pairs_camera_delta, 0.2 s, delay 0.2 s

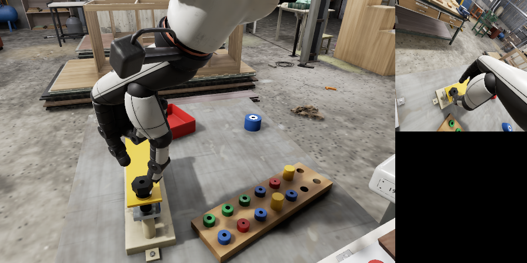R -93 49 409, 0 86 52, -82 -30 50, 26, tips 21 33 176, 22 99 178, 9 62 106, -14 57 94, -31 56 85. Base. Camera 1284, -1 -86 -52

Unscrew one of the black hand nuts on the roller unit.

position x=+0 y=+14 z=+7 rotation rx=+0.0 ry=-8.1 rz=-5.0 grip=-6 thumb thumb_x=+1 thumb_y=+6 thumb_z=+0 index index_x=+0 index_y=-7 index_z=-1 middle middle_x=+0 middle_y=+0 middle_z=-1 ring ring_x=+0 ring_y=+0 ring_z=-1 little little_x=+1 little_y=+0 little_z=-1
